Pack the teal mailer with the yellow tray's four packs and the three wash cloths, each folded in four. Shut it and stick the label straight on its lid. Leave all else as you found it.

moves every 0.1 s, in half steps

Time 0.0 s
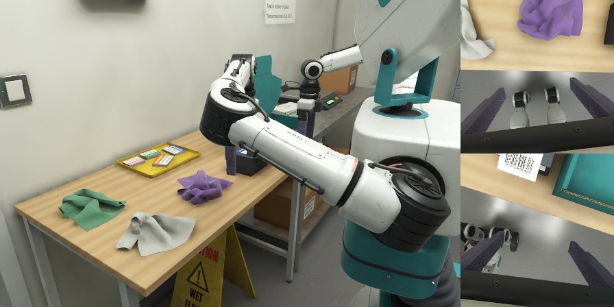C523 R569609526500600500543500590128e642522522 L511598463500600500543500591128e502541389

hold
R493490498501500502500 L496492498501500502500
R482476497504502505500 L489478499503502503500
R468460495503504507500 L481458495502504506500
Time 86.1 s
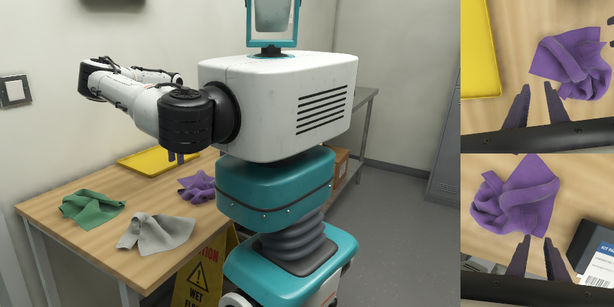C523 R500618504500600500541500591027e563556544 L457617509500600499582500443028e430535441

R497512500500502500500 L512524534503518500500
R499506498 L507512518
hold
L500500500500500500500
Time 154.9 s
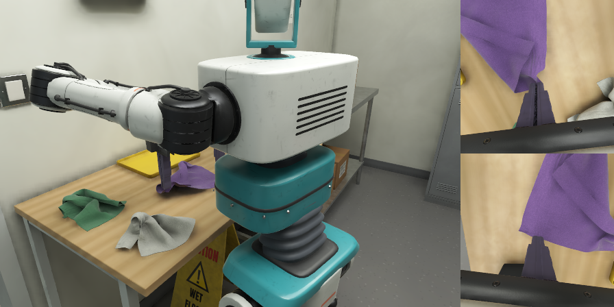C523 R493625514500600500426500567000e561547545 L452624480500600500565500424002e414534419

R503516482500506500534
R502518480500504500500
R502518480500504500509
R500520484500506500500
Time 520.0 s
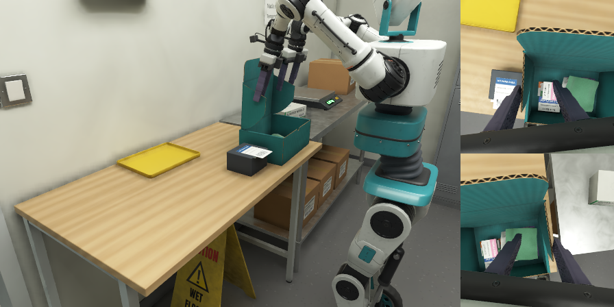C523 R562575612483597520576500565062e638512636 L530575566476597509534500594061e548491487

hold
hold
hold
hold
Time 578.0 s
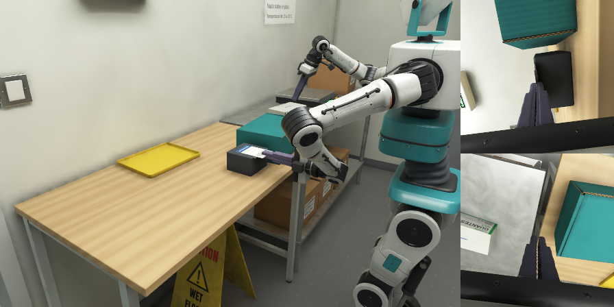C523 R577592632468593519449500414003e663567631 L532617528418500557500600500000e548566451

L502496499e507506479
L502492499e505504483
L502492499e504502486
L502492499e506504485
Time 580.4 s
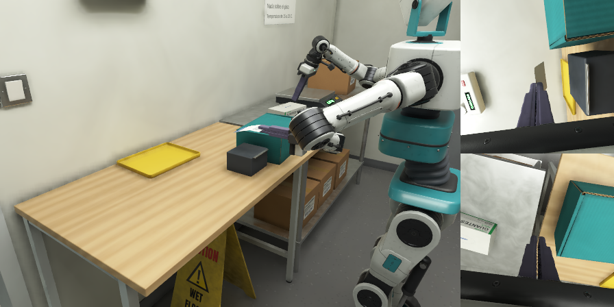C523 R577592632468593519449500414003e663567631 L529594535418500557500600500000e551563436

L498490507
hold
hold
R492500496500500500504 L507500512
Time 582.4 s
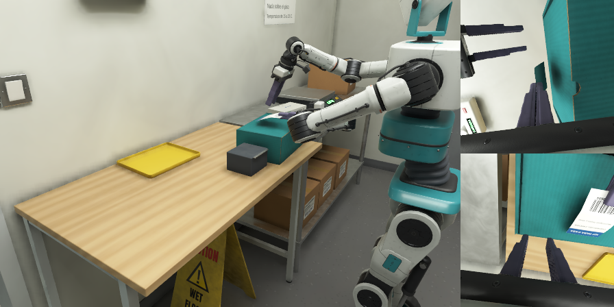C523 R547592613468593519449500414035e636557617 L553595579414506551505600497000e559580491

R477504480 L515512529
R487502490 L508508514
L503502503
hold
hold
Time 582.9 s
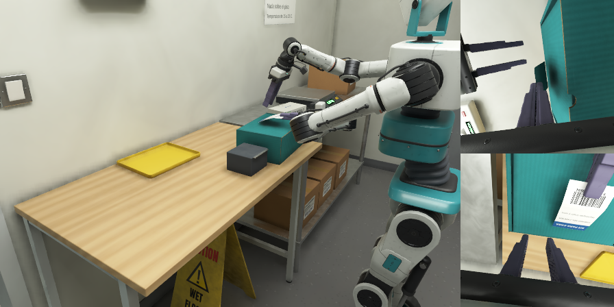C523 R543592610468593519449500414035e633556614 L555597583414507551506600496000e561581495

R498502494 L500502500
R493504488
R489508480 L498504501500498500500
R486510476 L497506500
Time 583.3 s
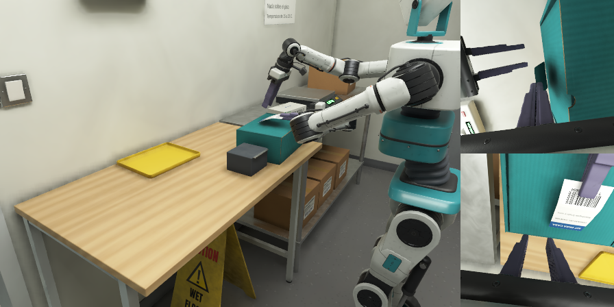C523 R542593608468593519449500414035e632557613 L555597583414507551506600496000e562581495

R484510474 L497506500
R486510473 L497506500
R487512474 L500506500
R486514476 L503508500
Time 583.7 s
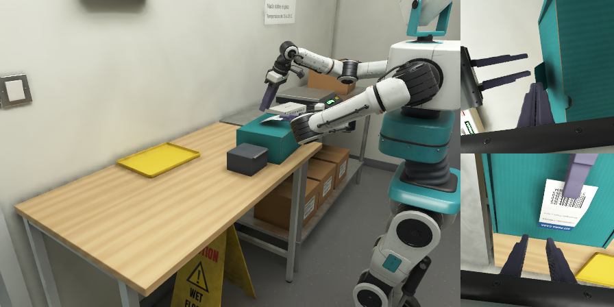C523 R539595602468593519449500414035e629557609 L554599583414507551506600496000e562582495

R487514477 L503508500
R488516476 L502508499
R488520479 L503508497
R491522482 L503508497e500498503
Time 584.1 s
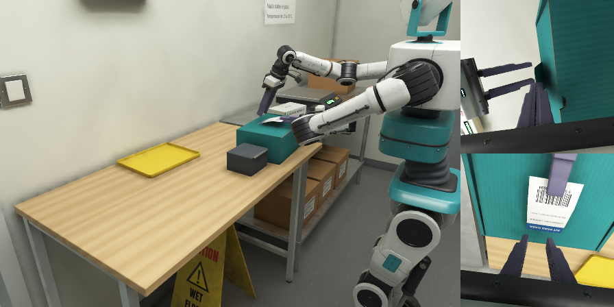C523 R536599597468593519449500414035e626558605 L555601583414507551506600496000e562583494

R493518488 L502508499
R495514491
L502504499
hold
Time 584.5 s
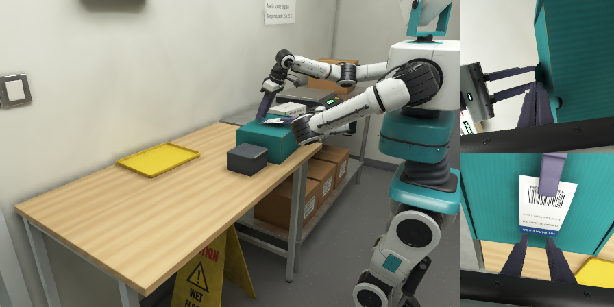C523 R535602595468593519449500414035e625559604 L555602582414507551506600496000e563583495

L500500500
hold
hold
hold
R500504500
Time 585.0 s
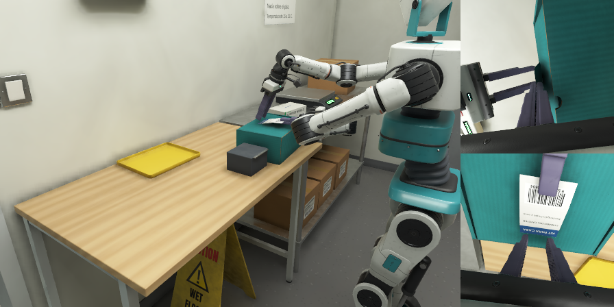C523 R535602595468593519449500414035e625559604 L555602582414507551506600496000e563583495

R500506500
R502510499
R502512499
R502514499
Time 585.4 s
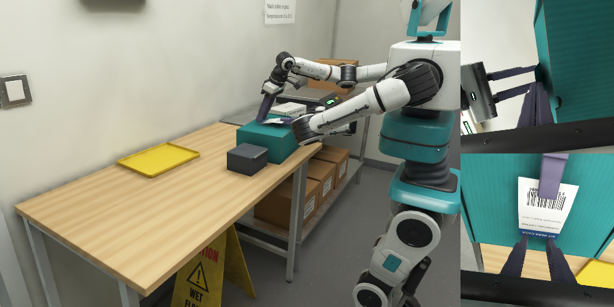C523 R535605595468593519449500414035e626560604 L555602582414507551506600496000e563583495

R500512500
R500510500 L498500501
R501510502
R501510502
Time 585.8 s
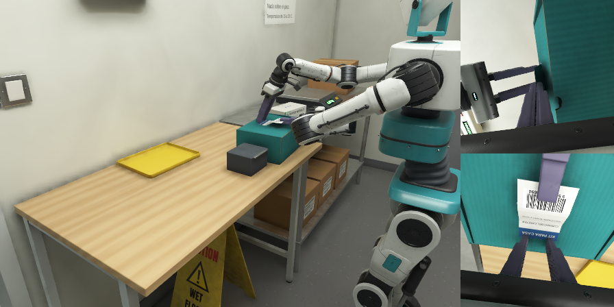C523 R535605594468593519449500414035e626561604 L555602583414507551506600496000e562583495

hold
hold
L502500499500500500510
hold
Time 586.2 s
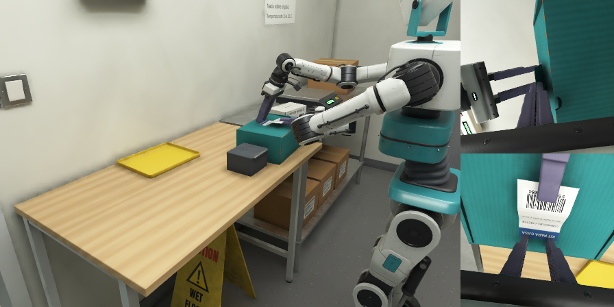C523 R535606594468593519449500414035e626561604 L555602583414507551506600496000e562583495

hold
hold
hold
hold
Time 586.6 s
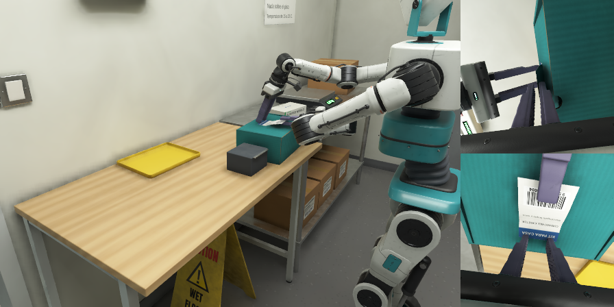C523 R535606594468593519449500414035e626561604 L555602582414507551506600496010e562583495

hold
hold
L506500498
L511500494
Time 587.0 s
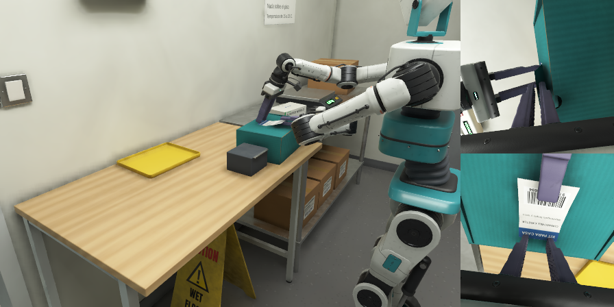C523 R535606594468593519449500414035e626561604 L556602582414507551506600496010e563583495

L520500489e509516495
L524500486e514528489
L526498484e519532485
L524498486e522534485
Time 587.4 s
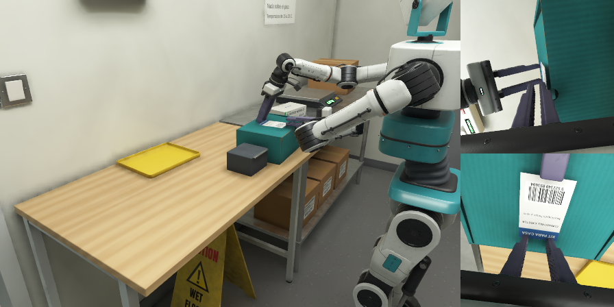C523 R535606594468593519449500414035e626561604 L562601579414507551506600496010e565588493

L524498486e523534487
L524498486e523532487
L520498489e520524489
L515498493e515516493
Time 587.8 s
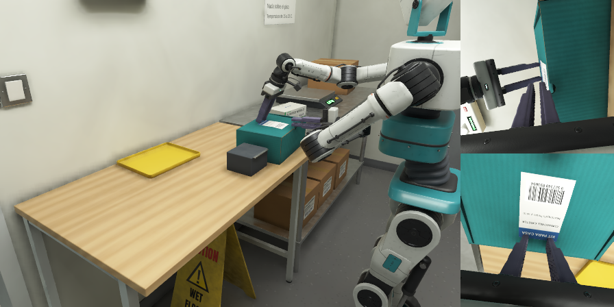C523 R535606594468593519449500414035e626561604 L566601576414507551506600496010e570594490

Le507510497
hold
hold
hold
L505504496
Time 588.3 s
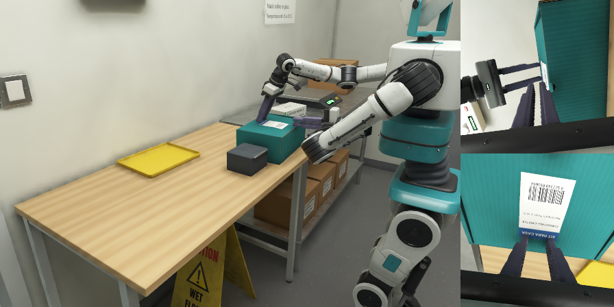C523 R535606594468593519449500414035e626561604 L567601576414507551506600496010e571596489

L511506494e512514493
L514512492e518522488
L514520492e520522487
L507526497e523524481
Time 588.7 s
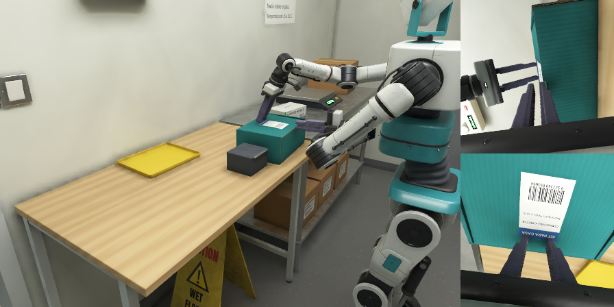C523 R535606594468593519449500414035e626561604 L570604574414507551506600496010e574600487

L503530500e525528477
L498534501e527528476
L496532501e525524477
L494524502e514514486
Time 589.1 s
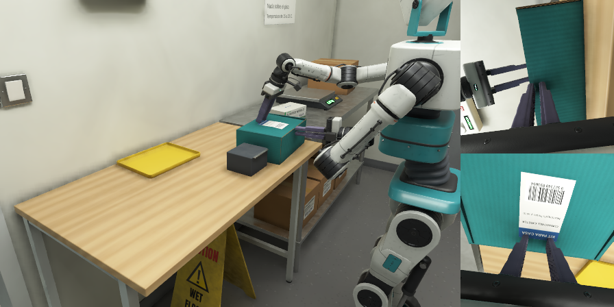C523 R535606594468593519449500414035e626561604 L570611574414507550506600496010e580605482

L493516503
hold
hold
R504508499
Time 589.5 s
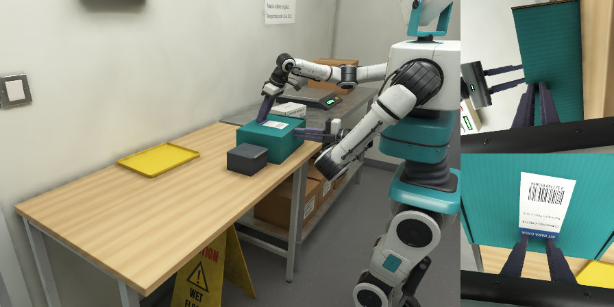C523 R535606594467593519449500414035e626561604 L569612574414506551506600497010e580606481

R506506498
R511508494
R515508493
R517508492
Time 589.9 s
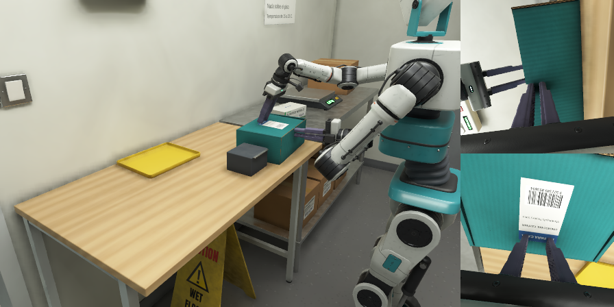C523 R537606593467592519449500414035e627562605 L569612574414506551506600497010e580606481

R517508492
R518508491
R518508491
R514506492
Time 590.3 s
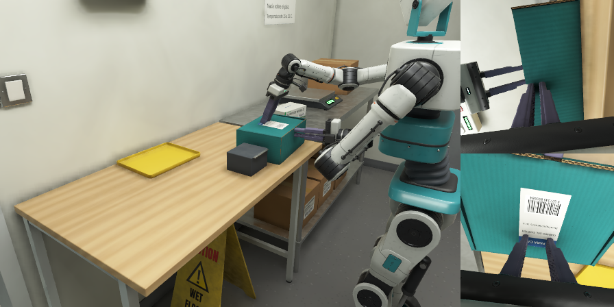C523 R540606592467592519449500414035e629563606 L569612574414506551506600497010e580606481

R511506494
hold
hold
hold
R506506498
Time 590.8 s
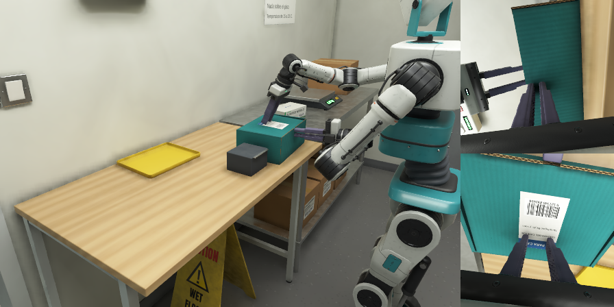C523 R541606591467592519449500414035e629564607 L569612574414507551506600497010e580606481

R509506495
R512506493e504512499
R518506491
R520506489
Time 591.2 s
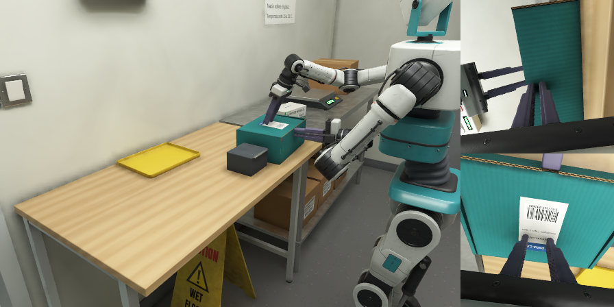C523 R543606590467592519449500414035e630566607 L569612574414507551506600497010e580606481

R518506491
R518506491
R520506489
R518506488
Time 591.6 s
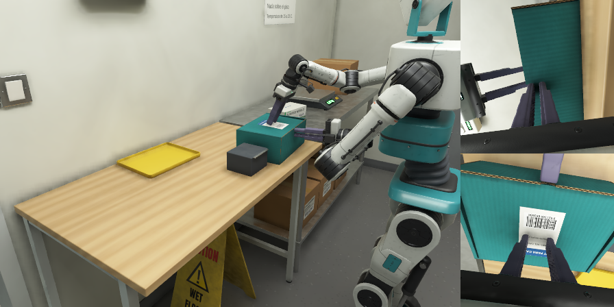C523 R546606588467592520449500414035e632567608 L569612574414507551506600497010e580606481

R518506488
R518506488
R518506491e506500508
R518506491e507492512
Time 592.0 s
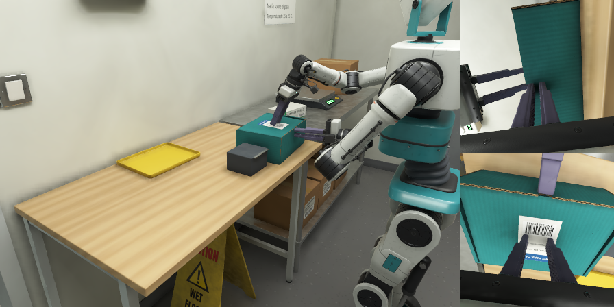C523 R549606586467592519449500414035e633568609 L569612574414507551506600497010e580606481

R518506491e507492512
R520506489
R520508489
R518506491
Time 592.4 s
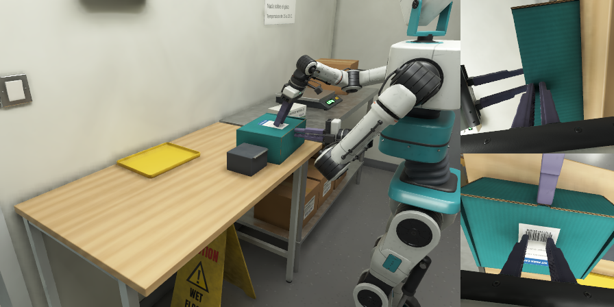C523 R553606584467592520449500414035e634567611 L569612574414507551506600497010e580606481

R517506489
R515506490
R512506493e503494507
R509506495e501490507
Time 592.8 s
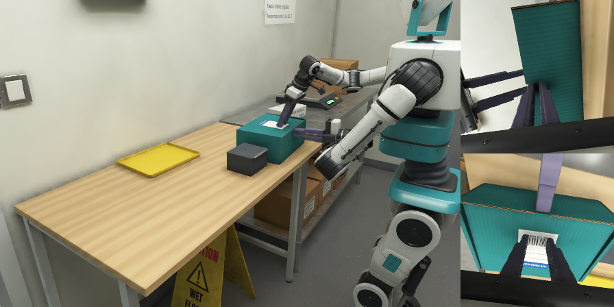C523 R556606582467592519449500414035e635567612 L569612574414507551506600497010e580606481

hold
hold
hold
R502494499499500498503 L502500499
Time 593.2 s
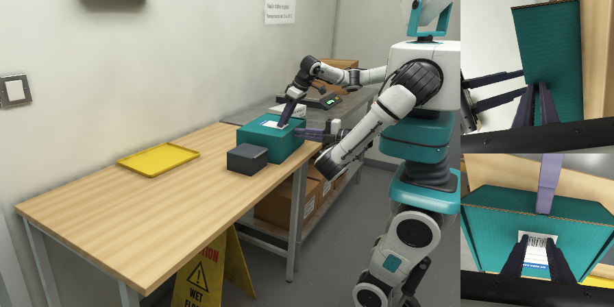C523 R556606582467593519449500414035e635566613 L569612574414507551506600496010e580606481

R504478499499500498508 L503500495500500500513e510508490
R507458505500500500500e498462514 L507498489
R514448512500500500512e502450522 L508496488500500500528
R519446518e510446528 L507496489e507506489
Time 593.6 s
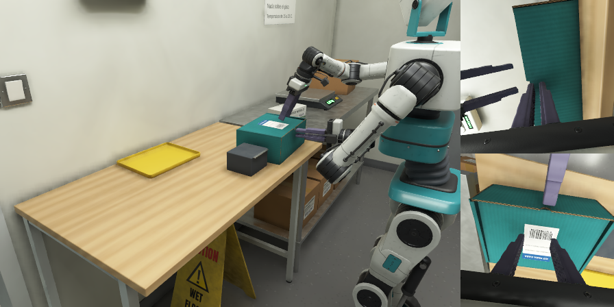C523 R559597583468593519449500414051e635560616 L571611572414507551506600496016e581607479

R523450522500500500505e517442530 L504498492500500500537e510508487
R525452528e522446531 L502496493e505504491
R527456530500500500505e528448532 L501496494500500500509
R528460532e527456527 L499498496
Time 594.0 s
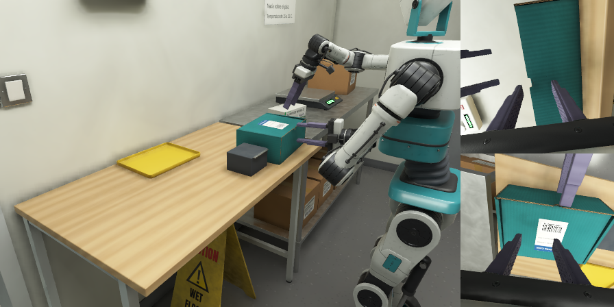C523 R564587589467592519449500414061e640548622 L571611571414507551506600496056e583608477

R528460532499500498503e528462526 L499498496500500500504
R524468527 L499496496
R518476519
R509490511502500499500
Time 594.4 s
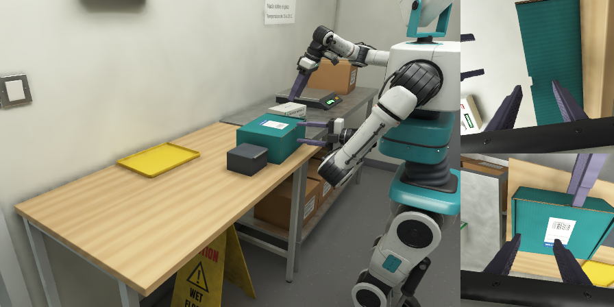C523 R569581594468593519449499414064e646542627 L571610570414507551506600496060e582609477

hold
R499500498
hold
hold
hold
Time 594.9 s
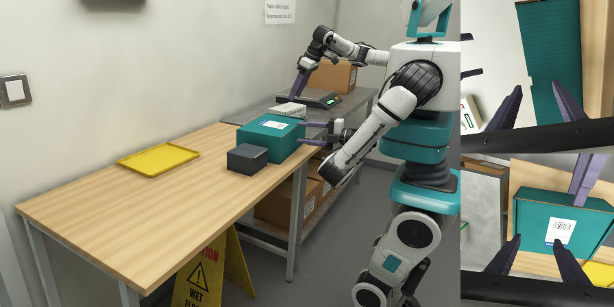C523 R569581594468593519449500414064e646542627 L571610570414507551506600496060e582609477

B496500500
B484500500
B468500500
B455500500
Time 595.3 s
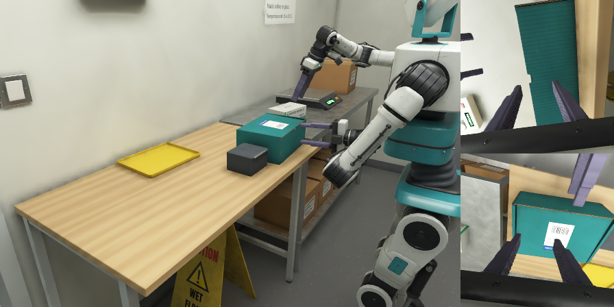C523 R572581592469593519449500414064e651542623 L574611568414507551506600496060e588609473

B449500500
B451500500
B460500500
B474500500
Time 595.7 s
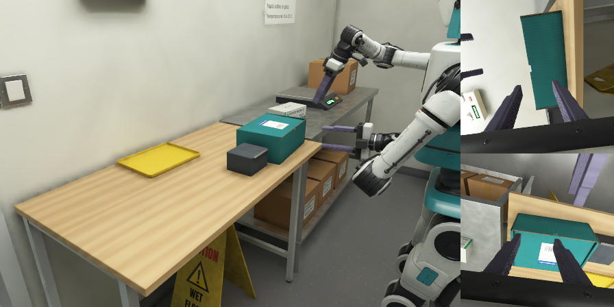C523 R592580578468593519449500414064e669542611 L594610554414507551506600496060e605609461

hold
hold
B500500500
L500500500
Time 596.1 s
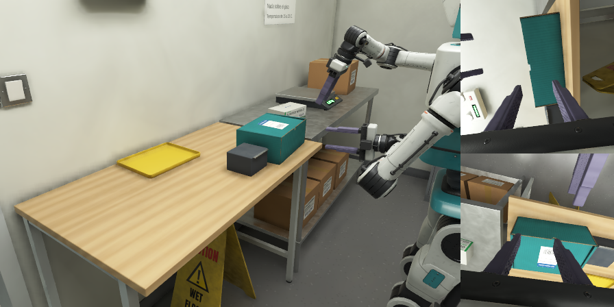C523 R594581578468593519449500414064e671542610 L595611553414507551506600496060e607609460

hold
hold
hold
hold
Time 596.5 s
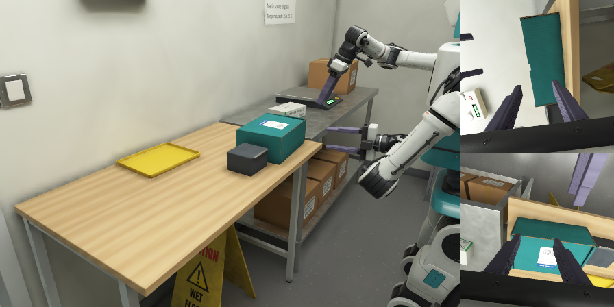C523 R594581577468593519449500414064e671542609 L596610552414507551506600496060e607609459

hold
hold
hold
hold
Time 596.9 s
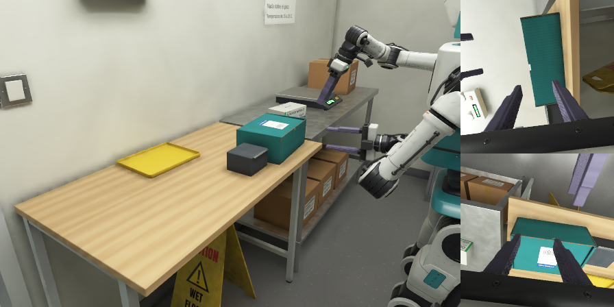C523 R594581577468593519449500414064e671542609 L596610552414507551506600496060e607609459

hold
hold
